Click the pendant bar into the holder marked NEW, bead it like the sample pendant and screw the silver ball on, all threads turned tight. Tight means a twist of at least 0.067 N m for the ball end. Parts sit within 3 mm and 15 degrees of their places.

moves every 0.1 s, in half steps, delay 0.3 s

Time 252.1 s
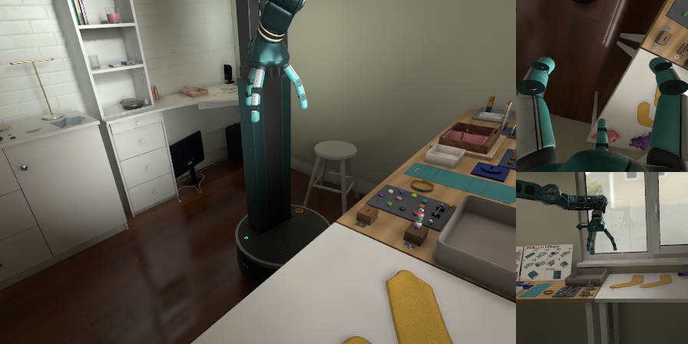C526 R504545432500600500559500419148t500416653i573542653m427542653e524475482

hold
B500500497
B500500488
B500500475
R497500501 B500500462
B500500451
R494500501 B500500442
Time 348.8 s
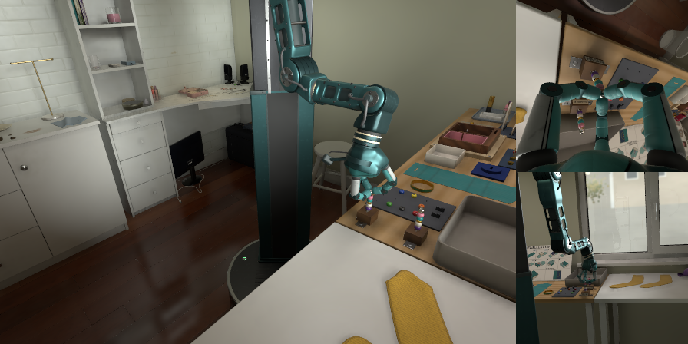C526 R568602419531594516581465547008t500489636i511506636m489506636e527534472

R501506506504610500500
R501506506503610499500
R503506507503612499500
R504506505503612499500
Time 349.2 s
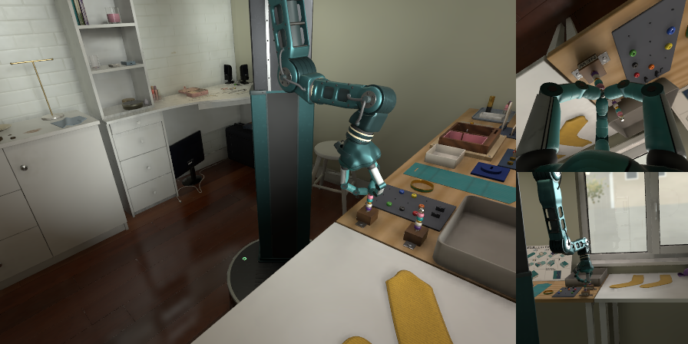C526 R568602419533594488589465471008t500489636i511506636m489506636e526534474

R502506504503610499500
R503506502501610498500
R503506502501612498500
R502506501501612498500
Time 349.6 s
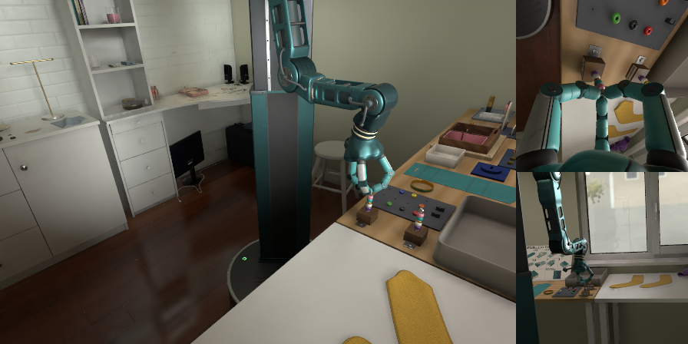C526 R567602419517594469546465419008t500489636i511506636m489506636e526534474

R503506499501610498500
R503506499501610498500
R501506498501612498500i493496496m507497496
R501506498501612498500
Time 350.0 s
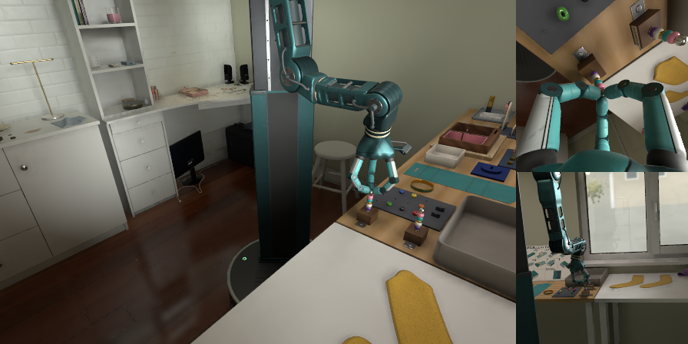C526 R567602419486594468462465415008t500489636i511506636m489506636e527534474

R498506499501610498500
R498506499498612499500
R498506499498612499500m507497495
R497506501500608500500
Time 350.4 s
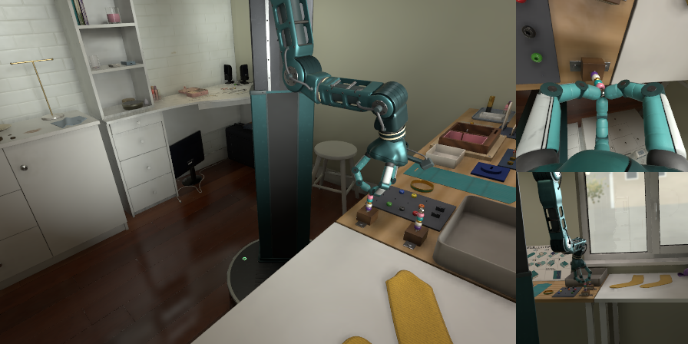C526 R567602419467594490411466471008t500489636i511506636m489506636e529533471

R497506501500590500500i492497496m507497495
R497506501500568500500i492497496m507497495
R496506502500538500500i492497496m508497495
Ri492497496m508497495
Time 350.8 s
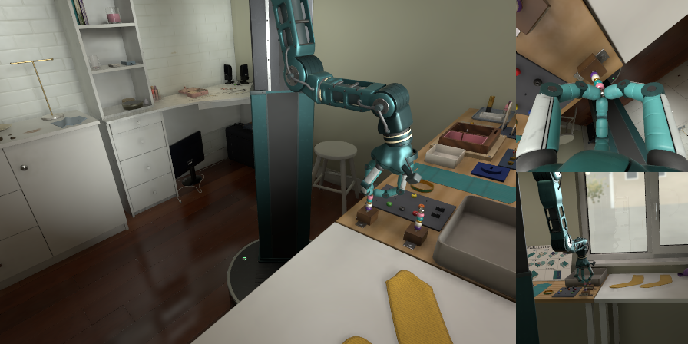C526 R567602419470594516417466545008t500489636i511506636m489506636e530533470

R498506503i492497496m508497495
Ri492497496m508497495
Rt500504498i494498497m506498497
Rt500501499i498499499m502499499
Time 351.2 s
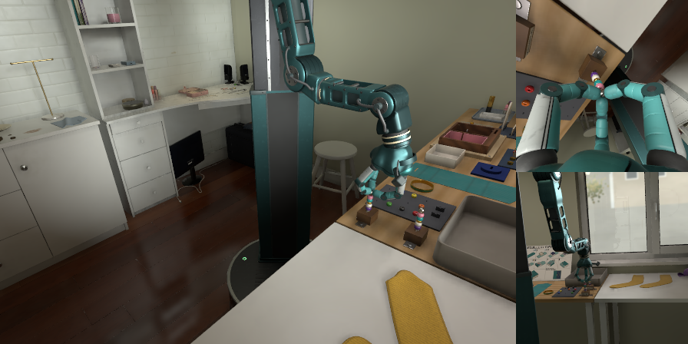C526 R568602419475594523430466563008t500489636i511506636m489506636e530533469

Rt500499500i501500500m499500500
Rt500498500i501501500m499501500
Rt500497500i502501500m498501500
Rt500497500i503502500m497502500
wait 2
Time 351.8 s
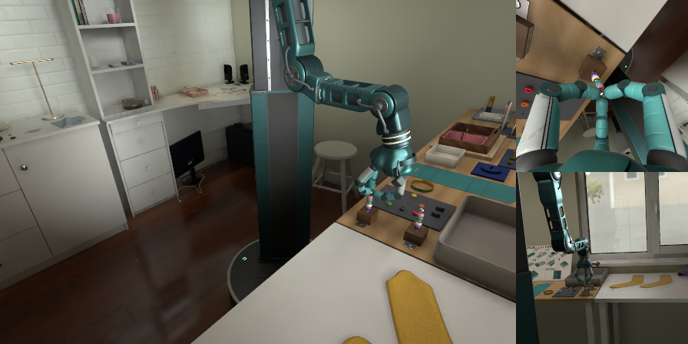C526 R567603420475594523430466563008t500488636i512507636m489506636e530533469

R501500498500496500500i500500501
R501496498500476500500t500499500
R503492499500448500500t500499501i499500500
R502494501500420500500
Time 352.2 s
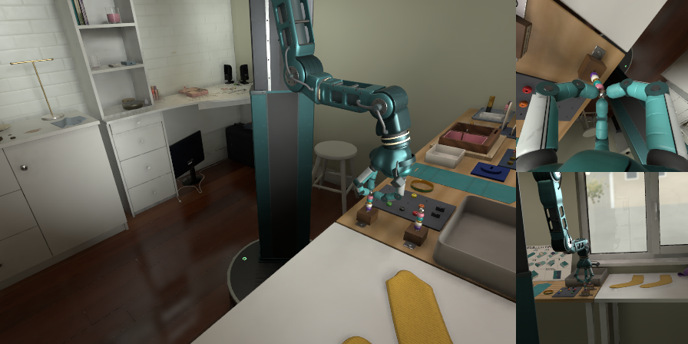C526 R567603420474594523430466562015t500485636i514508636m486508636e530533470

R501498503500400500500
R501500503500392500500
R501500503500390500500
R499500502500390500500
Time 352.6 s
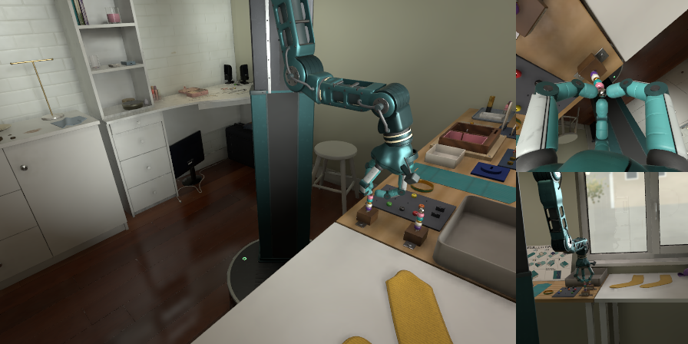C526 R567602420468594512412465533016t500484636i514508637m486508636e530533470

R497500501500390500500
R497502501502390501500
R498500499502390501500
R498500499500390500500
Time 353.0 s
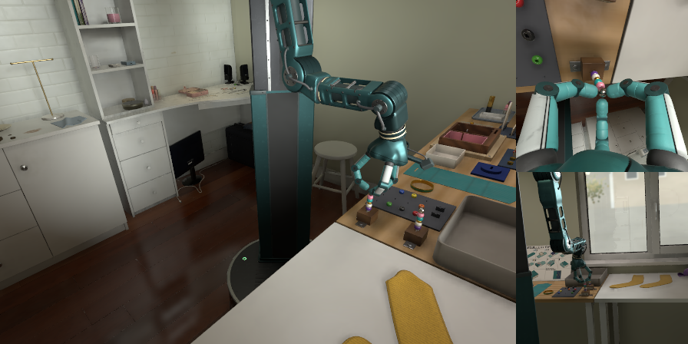C526 R567602420469594484416465458016t500484637i514508636m486508636e529534472

R497500501500390500500
R497500501502392501500
R498500499502390501500
R499500497500390500500
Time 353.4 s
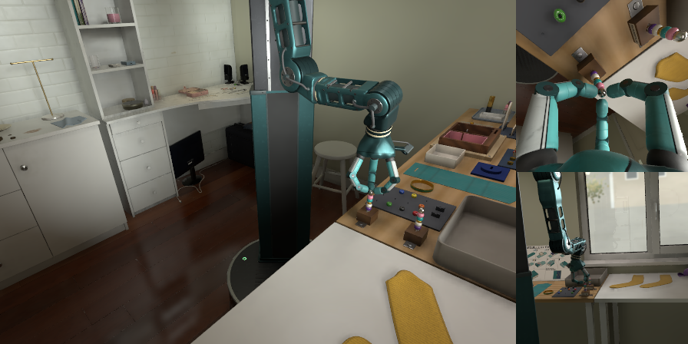C526 R567602419491594466476465409016t500484637i514508636m486508636e527534474

R501500498500390500500
R501500498499390502500
R501500498499390502500
R499500497499390502500
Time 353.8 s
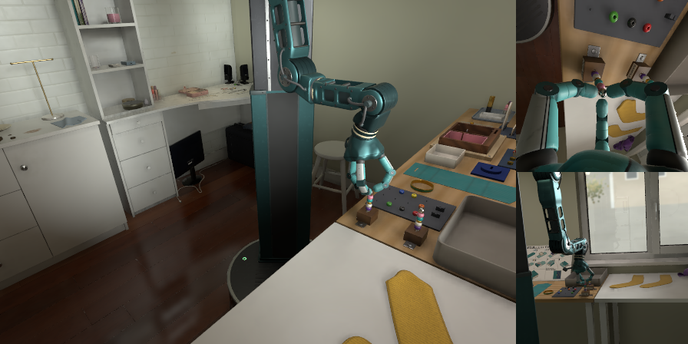C526 R567602419519594471551465421016t500484637i514508636m486508636e526534474

R499500497500390500500
R500500500500390500500
R502500501499390502500
R503500499499390502500
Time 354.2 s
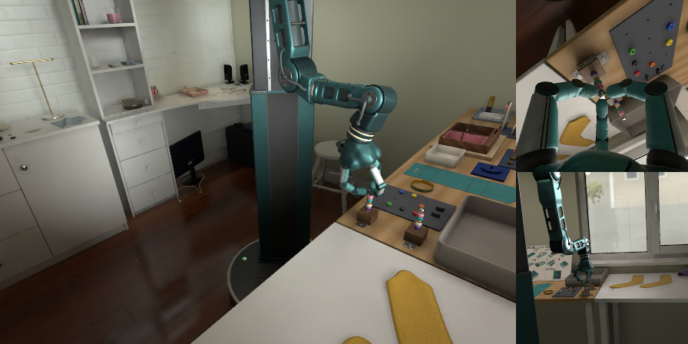C526 R568602419534594494593465485016t500484637i514508636m486508636e526534473

R503500499500390500500
R503500499500390500500
R500500500500390500500
R502500501498390499500
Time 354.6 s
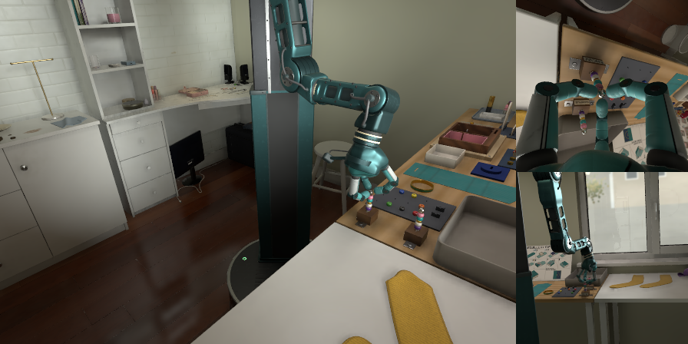C526 R568602419529594519579466551016t500484637i514508636m486508636e528534471

R502500501498394499500
R500500500500412500500
R500500500500434500500t500503500i498499500m502499500
R500500500498464499500t500505500i496498500m504498500
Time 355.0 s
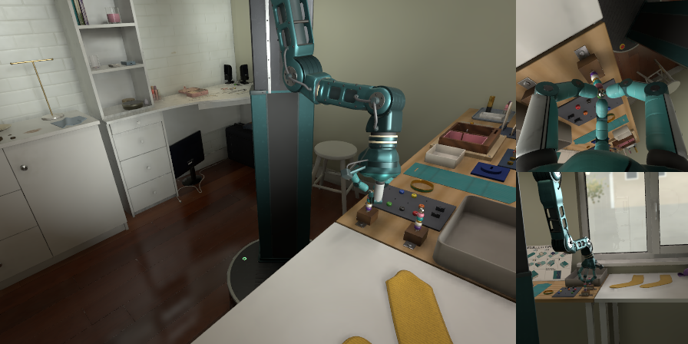C526 R568602420505594534515465593016t500484637i514508636m486508636e529533470

Rt500505500i496498500
Rt500505500i496497500m504498500
Rt500499500i499500500m504498500
Rt500501499m501500500
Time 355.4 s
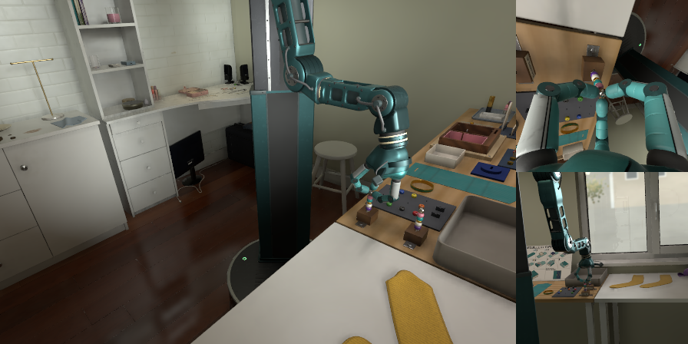C526 R568602420485594530459466585011t500486637i513507637m488507636e530533469

Rt500503498i496498497m503499498
Rt500505497i494497496m504497496
hold
hold
R499502502502524501500
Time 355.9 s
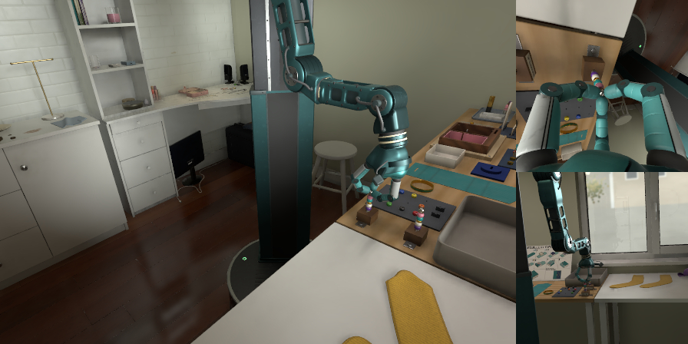C526 R568602420485594530459466585008t500488637i511506637m490506637e530533470

R497504501502554501500
R496506502500582500500i493496495m505497496
R495508504500600500500t500505497m506497496
R495508504500610500500t500506496i492496494m507496495
R495508504502612501500
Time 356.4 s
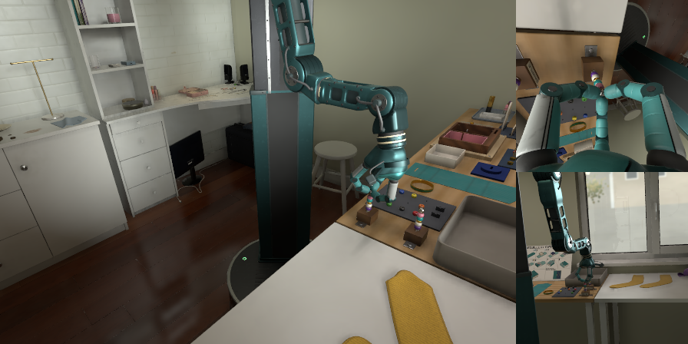C526 R568602419491594533476466591007t500488637i511506637m490506636e530533469

R495508504502610501500
R497508505502610501500t500506497
R497508505502612501500
R498508506502612501500
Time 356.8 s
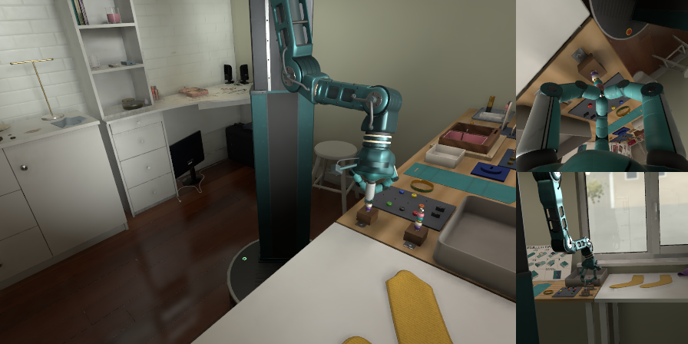C526 R568602419518594529547466581007t500488636i511506637m490506636e528533470

R498508506502610501500
R498508506502610501500
R500508507503612499500
R501506506503612499500
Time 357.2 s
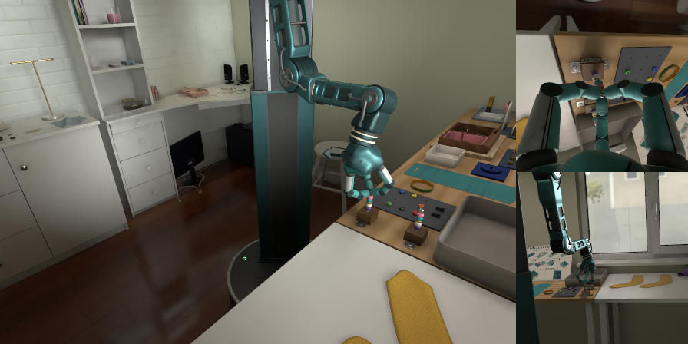C526 R568602419534594506592465519007t500488636i511506637m490506636e527534473

R501506506503610499500
R502506504503610499500
R502506504503610499500
R502506504501612498500
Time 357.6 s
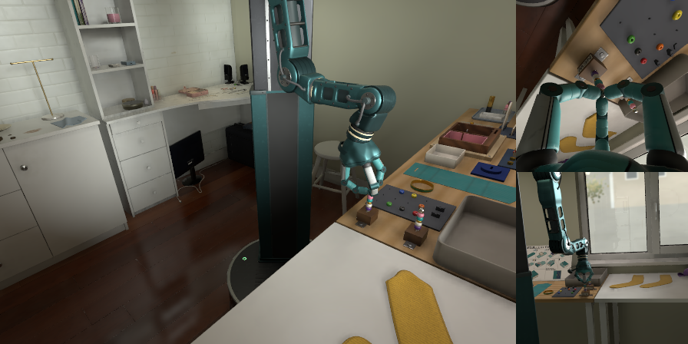C526 R568602419530594481581465453007t500488636i511506637m490506636e526534474

R502506501501612498500
R502506501501610498500
R502506501501610498500
R502506501501612498500
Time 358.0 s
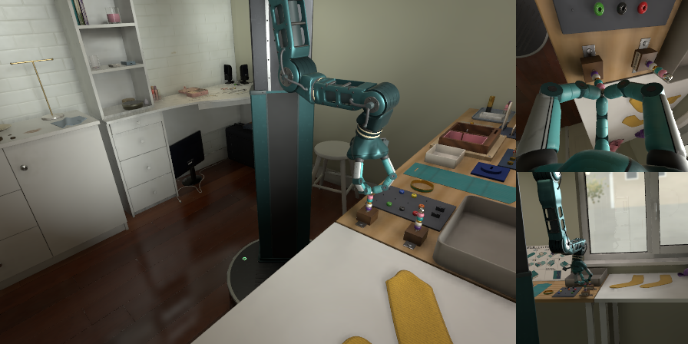C526 R567602419503593465509465407007t500488636i511506637m490506636e527534474

R500506500501612498500
R500506500499610497500
R498506499499610497500
R498506499501612498500
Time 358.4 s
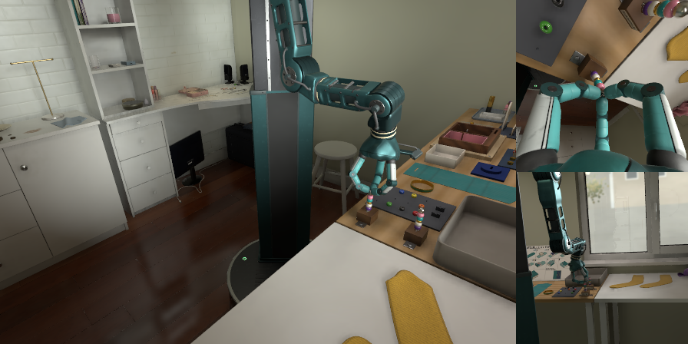C526 R567602419479594472445465424007t500488636i511506637m490506636e528534472

R498506499500612500500
R498506499500608500500
R497506501498590499500
R497506501498566499500
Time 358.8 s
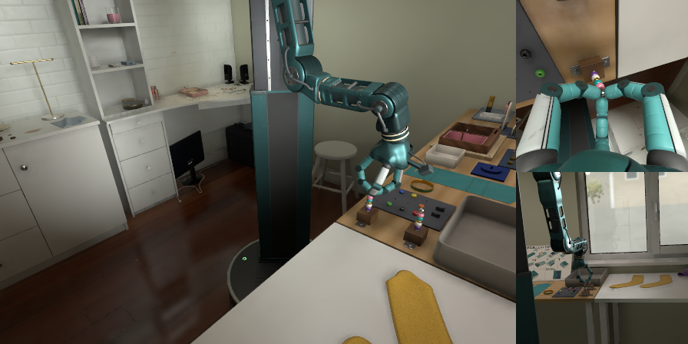C526 R567602419466594500406466500007t500488636i511506637m490506636e530533470

R497506501499536502500
R499506502499512502500
Ri491496494m507497495
Ri491496494m507497495
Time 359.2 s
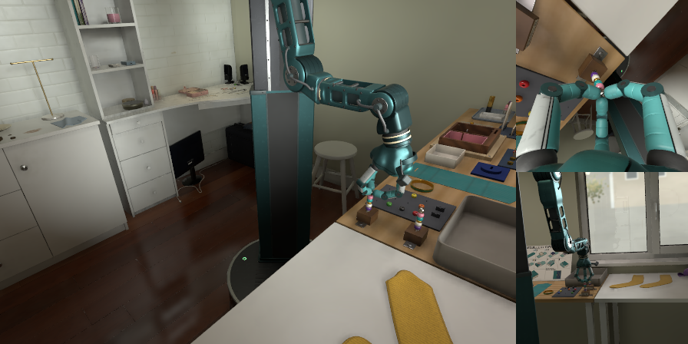C526 R567602420474594521426466559007t500488636i511506637m490506636e530533470

Rt500504498i493497496m505498497
Rt500501499i498499499m502499499
Rt500499500i501500500m499500500
Rt500498500i501501500m499501500
Rt500497500i502501500m498501500
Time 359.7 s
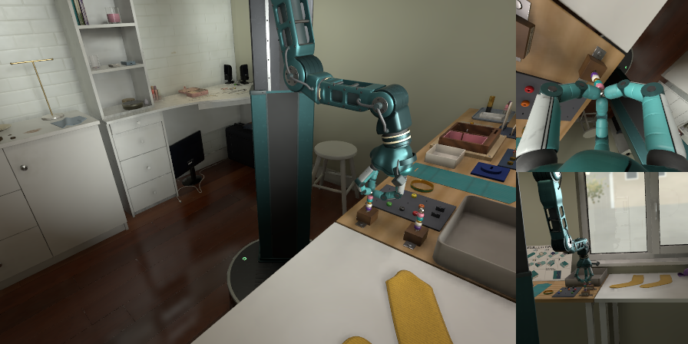C526 R568602419475594522430466563007t500488636i511506637m490506636e530533470

Rt500497500i503502500m497502500
hold
hold
R500500500500496500500t500499500
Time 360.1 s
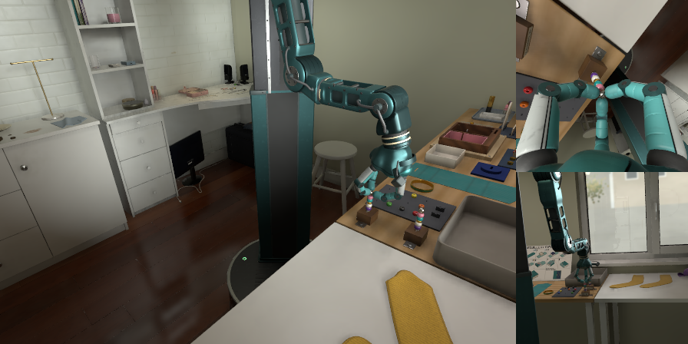C526 R567603420474594522430466563011t500486636i513507636m488507636e530533470

R500496500500476500500
R501492498500448500500i499500500
R502494501500420500500
R501498503502400501500
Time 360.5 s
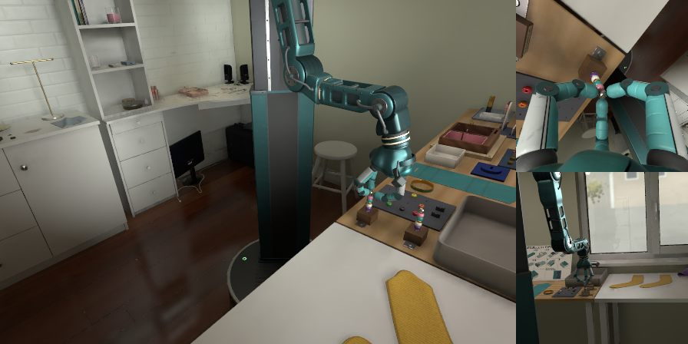C526 R567603420473594521428466560016t500484636i515509636m486508636e530533470

R501500503502392501500
R499500502500390500500
R499500502500390500500
R499502502500390500500
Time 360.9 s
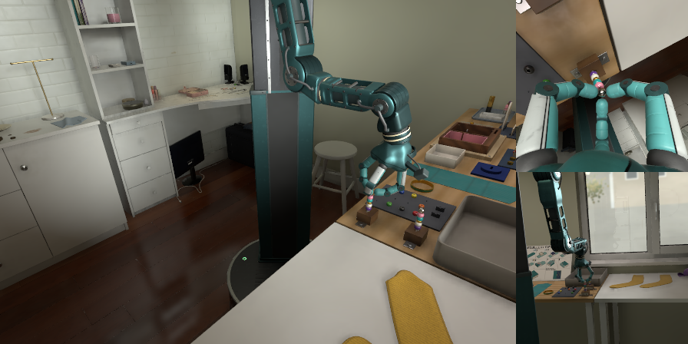C526 R567602420465594502406465505015t500484636i514508636m486508636e530533471

R497502501502390501500
R498500499502392501500
R498500499500392500500
R497500501500390500500
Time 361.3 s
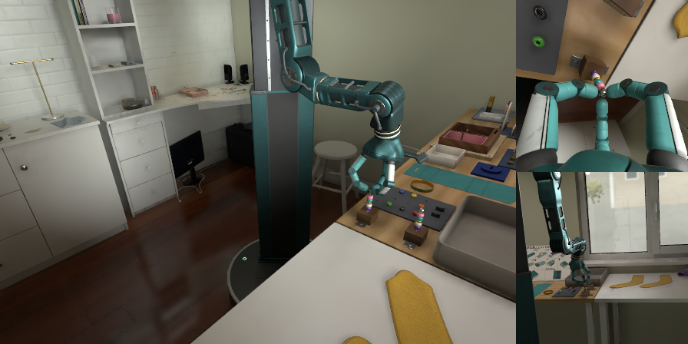C526 R567602420476594475434465434015t500484636i514508636m486508636e528534473

R498500499502390501500
R499500497502390501500
R499500497500390500500
R500500500499390502500
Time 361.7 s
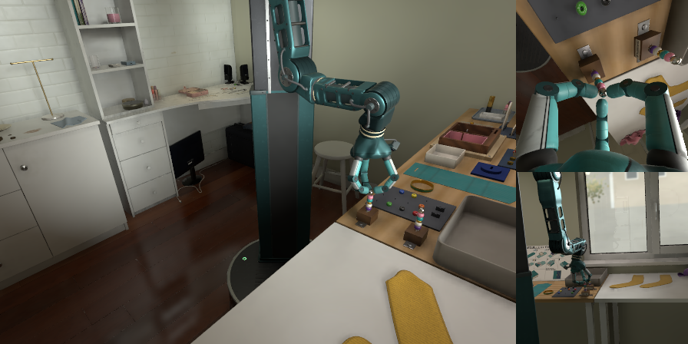C526 R567602419502594465505465406015t500484636i514508636m486508636e526534474

R500500500499390502500
R501500498500390500500
R499500497500390500500
R499500497499390502500
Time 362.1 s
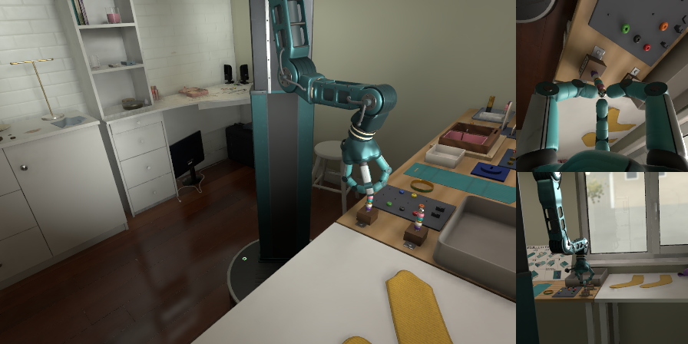C526 R568602419527594478573465441015t500484636i514508636m486508636e526534474

R501500498499390502500
R503500499499390502500
R502500501499390502500
R502500501500390500500
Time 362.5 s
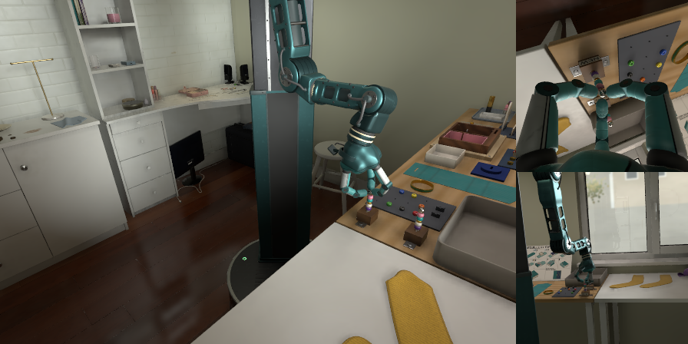C526 R568602419534594505593465514015t500484636i514508636m486508636e527534473

R501500498500390500500
R501500498500390500500
R502500501500390500500
R502500501498394499500
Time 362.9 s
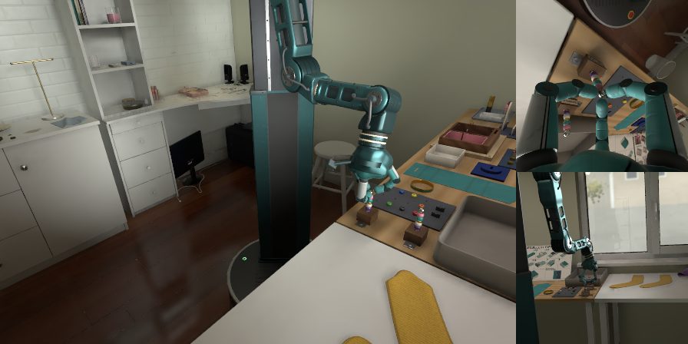C526 R568602420522594527560465573015t500484636i514508636m486508636e528534471

R502498501498410499500
R500498500500434500500t500502500i498499500m502499500
R500500500500464500500t500505500i496498500m504498500
Ri496498500
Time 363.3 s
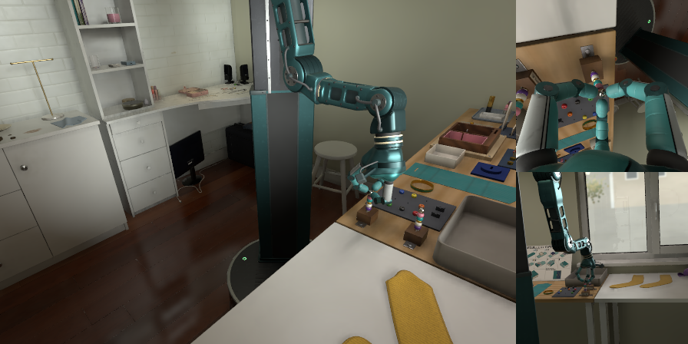C526 R568602420492594533479466592015t500484636i514508636m486508636e530533469

Rt500504500i496497500m504498500
Rt500499500i498499500m504498500
Rt500500499i499499499m501500500
R499502502500500500500t500502498i496498496m503498497
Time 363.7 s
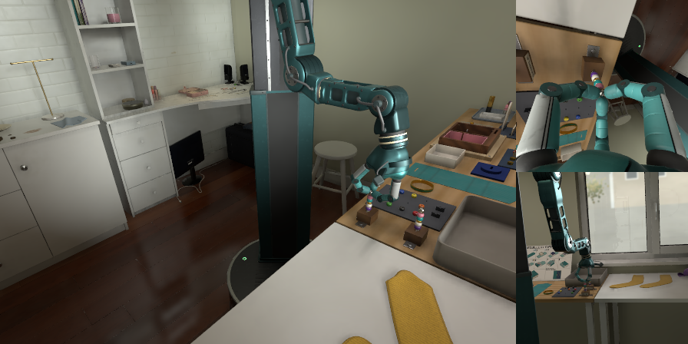C526 R568602419485594531459466584008t500488636i511506637m490506636e530533469

Rt500504498i494497496m504498496
R498500499i495497497m504498497
Ri495497496
hold
Ri494497496m505497496
hold
R500500500500504500500
R497502501500524500500t500505497i494496495
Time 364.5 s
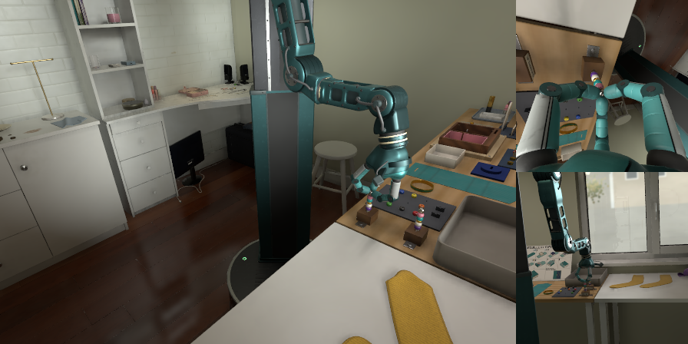C526 R568602420485594531459466584007t500488636i511506637m490506636e530533469

R497504501500550500500
R494506501500576500500i493496495m506497495
R494508501500596500500
R493508503502604501500
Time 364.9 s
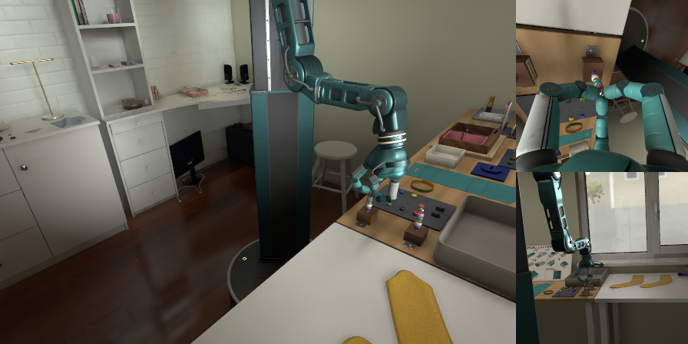C526 R568602420489594532470466589007t500488636i511506637m490506636e530533469

R493508503502606501500
R495508504502606501500
R494508506502606501500
R494508506502606501500
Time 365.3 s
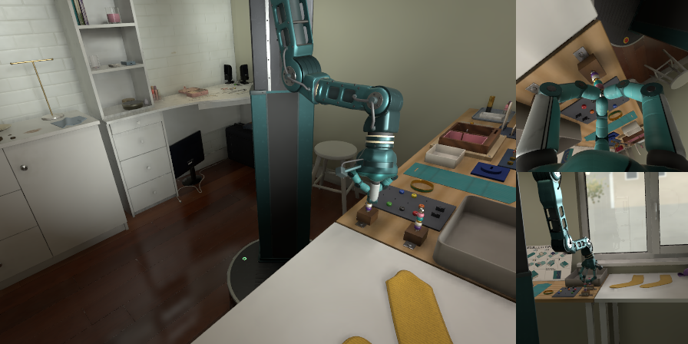C526 R568602419513594531535466587008t500488636i511506637m490506636e529533470

R496508507502608501500
R497508505502608501500
R497508505502606501500
R498508506503604499500
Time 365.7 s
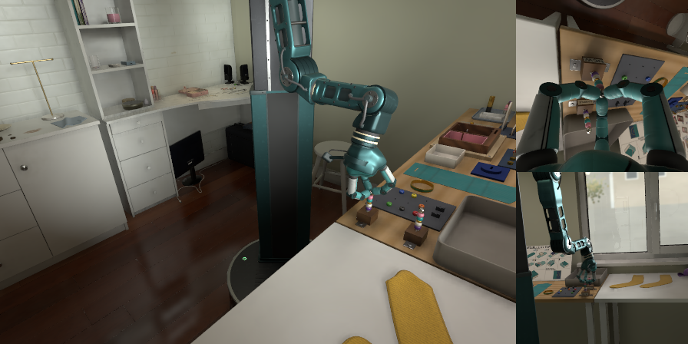C526 R568602419531594515583465545008t500488636i511506637m490506636e527534472

R498508506503606499500
R498508506504606500500
R500508504503606499500
R500508504503606499500
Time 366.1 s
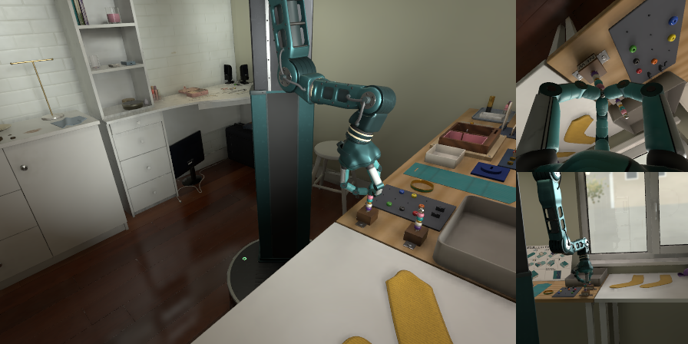C526 R568602419532594485586465463008t500488635i511506637m490506636e526534474

R500506504503606499500
R500506504503606499500
R501508503501606498500
R501508503501606498500
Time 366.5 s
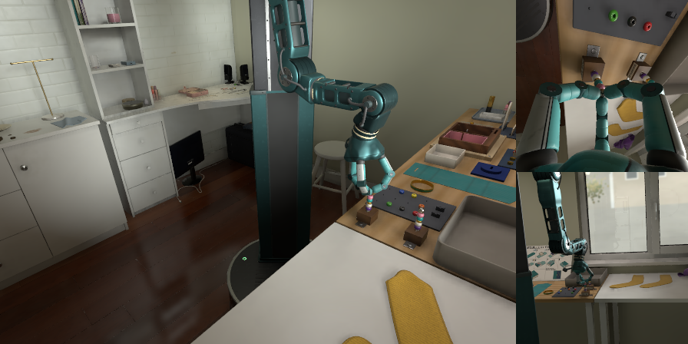C526 R567602419512594467533465412008t500488635i511506637m490506636e526534474

R501506503501602498500
R501506503503586499500
R501506503501564498500
R498506503501536498500i492496495m507497496
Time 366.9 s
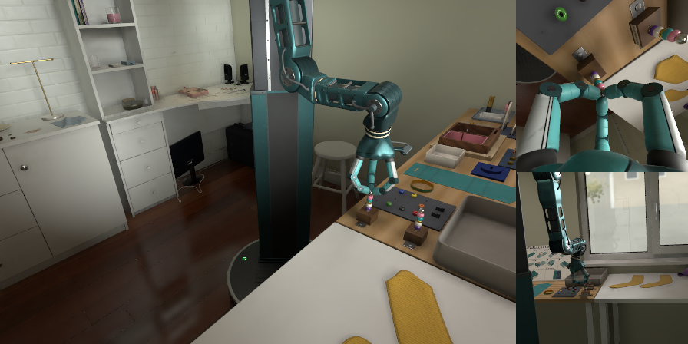C526 R567602419488594467469465412008t500488635i511506637m490506636e527534474

R498506503
hold
hold
R498508503500524500500t500508495i488494491m511495492
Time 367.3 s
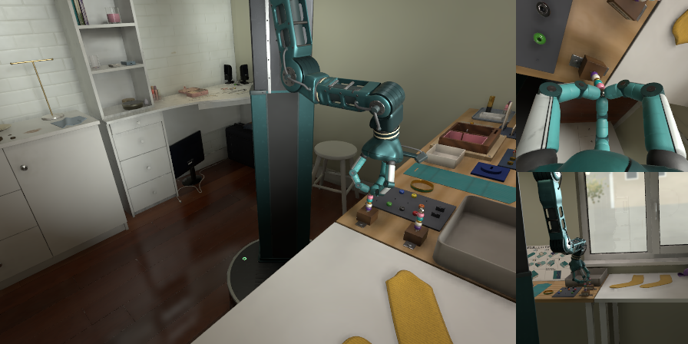C526 R567602419475594477430466437008t500488636i511506637m490506636e528534473

R499508502500546500500t500512492i483491486m516492487
R499508502502554501500i482491485
R499508502502556501500i482491485m516491487
R499508502500556500500i482491485
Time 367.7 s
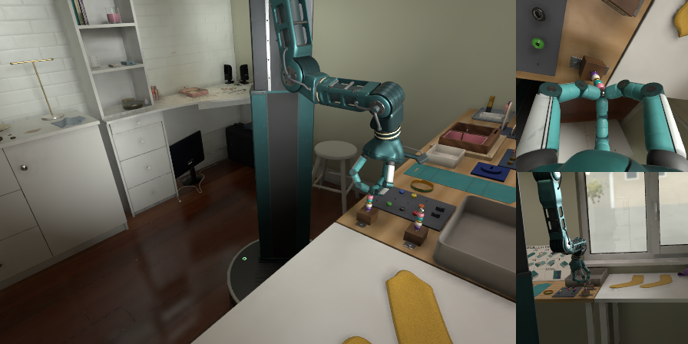C526 R567602419472594479423466446008t500488635i511506637m490506636e528534472

R499508502500556500500i482491485
R499508502500556500500i482491485m516492487
R497508501500556500500i482491485m516492487
R497508501500556500500i482491485m516492487
